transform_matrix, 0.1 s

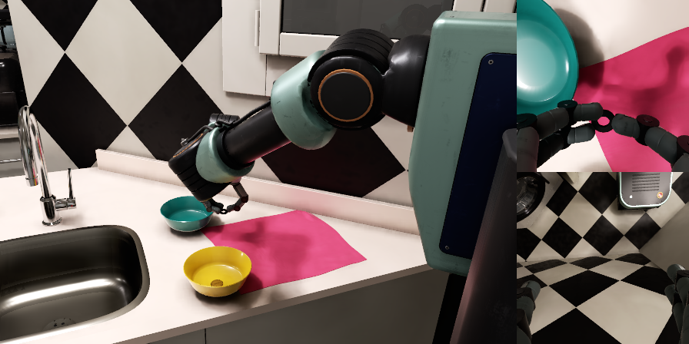R 411 -361 299, 0 0 -100, 0 100 0, 126, tips 0 -75 146, 12 74 147, -12 74 147. L 437 617 73, 2 4 -100, 38 -93 -3, 11, tips 0 17 130, 12 -8 130, -12 -14 131. Camera -446 142 627, 84 36 -40, 40 -92 2
right matrix: -1.000 0.000 -0.002 0.411 0.000 1.000 0.000 -0.361 0.002 0.000 -1.000 0.299; gripper: 0.126; thumb: 0.000 -0.075 0.146; index: 0.012 0.074 0.147; middle: -0.012 0.074 0.147
left matrix: 0.926 0.378 0.017 0.437 0.378 -0.925 0.036 0.617 0.029 -0.027 -0.999 0.073; gripper: 0.011; thumb: 0.000 0.017 0.130; index: 0.012 -0.008 0.130; middle: -0.012 -0.014 0.131

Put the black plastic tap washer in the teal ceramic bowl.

right matrix: -1.000 0.000 -0.001 0.411 0.000 1.000 0.000 -0.361 0.001 0.000 -1.000 0.299
left matrix: 0.904 0.424 0.048 0.441 0.421 -0.905 0.067 0.672 0.072 -0.040 -0.997 0.077; gripper: 0.000; thumb: 0.000 0.011 0.126; index: 0.012 -0.007 0.129; middle: -0.012 -0.007 0.128
